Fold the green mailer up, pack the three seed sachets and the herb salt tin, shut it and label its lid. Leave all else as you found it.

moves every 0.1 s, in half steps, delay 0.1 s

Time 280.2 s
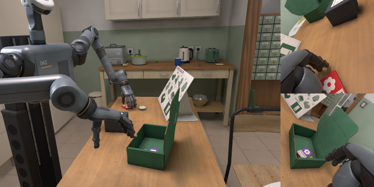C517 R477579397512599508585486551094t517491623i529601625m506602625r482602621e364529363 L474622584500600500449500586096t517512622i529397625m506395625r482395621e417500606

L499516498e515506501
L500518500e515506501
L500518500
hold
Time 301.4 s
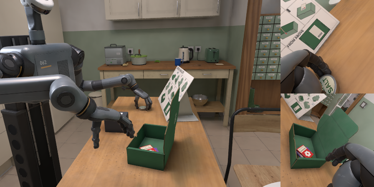C517 R477579397512599508585486551094t517491623i529601625m506602625r482602621e364529363 L502623572501600500408501539057t517491623i526423624m506413624r485422621e392584584

Lt500495500i500505500m500505500r500505500
Lt500499500m500505500r500504500
Li500501500m500505500r500504500
Lt500498500m500499500r500500501
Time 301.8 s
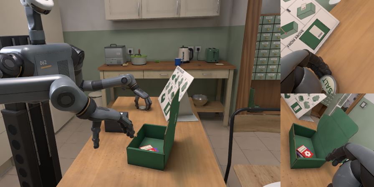C517 R477579397512599508585486551094t517491623i529601625m506602625r482602621e364529363 L502623572501600500408501539051t516489623i526424625m506419625r485427621e392584584

Lt501494500i500503500m500499500r500499500
Lt501489500i500505500m500501500
Lt501488499i499507499m500503499
Lm500504499
Lt500489499i499509499m500506499r500502500
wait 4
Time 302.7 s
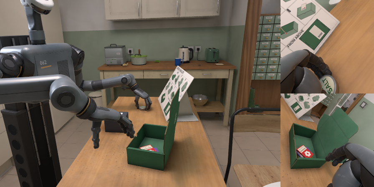C517 R477579397512599508585486551094t517491623i529601625m506602625r482602621e364529363 L502623572501600500408501539048t516487624i526425625m506420624r485428621e392584584

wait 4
L499486503
L499462503
L500432500
L501414497
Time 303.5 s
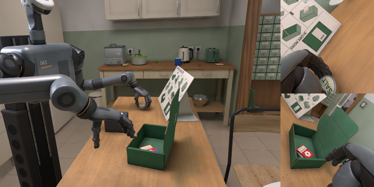C517 R477579397512599508585486551094t517491623i529601625m506602625r482602621e364529363 L502618573500600500408500539047t516487624i526426625m506420624r485428621e392584585

L502402493
L502404484
L506426455498502501500
L511450423498504501500
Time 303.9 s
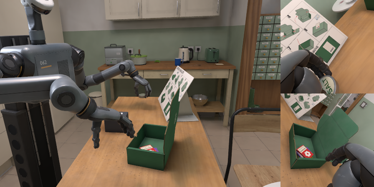C517 R477579397512599508585486551094t517491623i529601625m506602625r482602621e364529363 L502598570500600500408500539047t516487624i526426625m506420624r485428621e396580590

L511474401500504500500
L512494392500504500500
L512502392500504500500e552516484
L512502392500504500500e557516480
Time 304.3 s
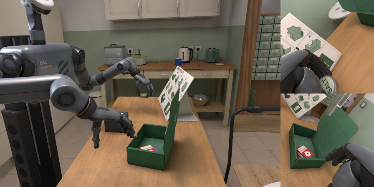C517 R477579397512599508585486551094t517491623i529601625m506602625r482602621e364529363 L504593549500600500409500542047t516487624i526426625m506420624r485428621e405581590

L512502392500504500500
L512500392498504501500t502488499i500506499m500504500
L512500391497504499500
L512502392499504498500
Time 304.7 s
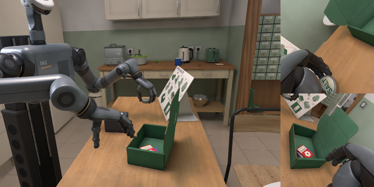C517 R477579397512599507585486551094t517491623i529601625m506602625r482602621e364529363 L507593526499600500410500544047t516487624i526426625m506420625r485428621e419584585

L512502392500504500500
L512500392498504501500
L510502393498504501500
L510502391499504498500
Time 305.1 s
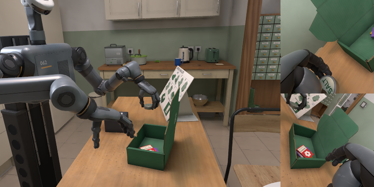C517 R477579397512599507585486551094t517491623i529601625m506602625r482602621e364529363 L510594502499600500411499546047t517487624i526426625m506420625r485429621e434586576

L512500391499504498500
L512500392498504501500
L512502392498506501500
L513502394
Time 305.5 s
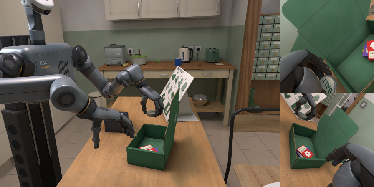C517 R477579397512599507585486551094t517491623i529601625m506602625r482602621e364529363 L512594479499600500413499549047t517487624i526426625m506420625r485429621e446587561

L510510398499504498500
L510524408499504498500
L506554442
L503578480
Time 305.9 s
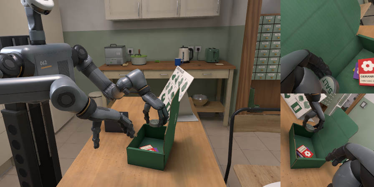C517 R477579397512599508585486551094t517491623i529601625m506602625r482602621e364529363 L515598458500600500414500552047t517487624i526426625m506420625r485429621e454585545

L500588500
L498580505
L499560503
L498546501
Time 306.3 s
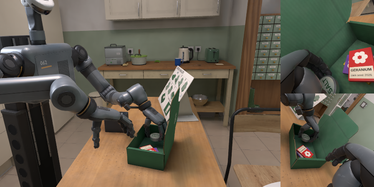C517 R477579397512599507585486551094t517491623i529601625m506602625r482602621e364529363 L515615457500600500414500552047t517487624i526426625m506420625r485429621e450588545

L500530500
L499524503
hold
hold
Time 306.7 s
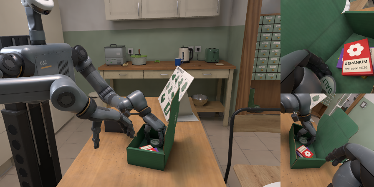C517 R477579397512599508585486551094t517491623i529601625m506602625r482602621e364529363 L515622457500600500414500552047t517487624i526426625m506420625r485429621e448589546

L500500500
hold
Rt500506501i500497500m500497500r500496500 Lt500491499i500505499m500503499
R506498504499492498500t500507501i500495500m500495500r501494500 Lt500497500i500502500m500501500
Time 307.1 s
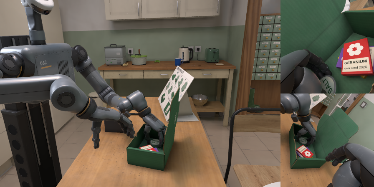C517 R477579397512599508585486551094t517492623i529601625m506602625r482602621e364529363 L515622457500600500414500552047t517487624i526426625m506420625r485429621e448589546

R512496510499484496500m500495500 Lt500501500i500499500m500499500r500499500
R515494511498482494500t500501500m500499500r500496500 Lt500501500m500499500r500498500
R512494510496482495500t500509501i500496501m500498500 L500494500t500502500i500498500m500498500r500497500
R513494512496482495500t500501500i500498500m500498500 L500462500t500502500i500497500m500497500r500497500
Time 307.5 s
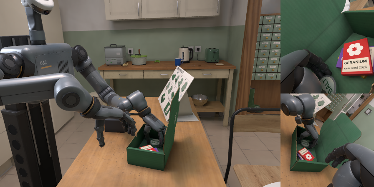C517 R479578399514599508579484559083t517498624i528596625m506598625r483596621e367532363 L515622457500600500414500552051t516489624i526424625m506419625r485427621e448589546

R513494512498482494500t500507501i500496501 L502428499t500505500i501493500m500494500r499493500
R513494512498482494500t500514500i499492500m500495500 L502414499t500509500i501486500m500490500r499485500
R515494511498482494500t500497499i500501499m500499500 L501414502500502500500t500512500i502483500m500487500r498482501
R514494509498482494500i500503499 L501418504499510498500t500509500m500491500r499485500
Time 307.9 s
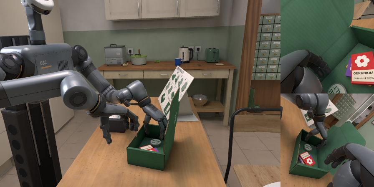C517 R482577402517598507569483570067t517509625i527590626m506594625r483595621e371535363 L515607457500600499414500552066t516495624i527414625m506411625r484417621e451588545

R512494510498482494500 L502428506499518496500
R513494512498482494500 L504448509500528494500e523480521
R513494512496482495500 L504470511499534492500t501500500
R515496511496482495500 L507480512497536493500
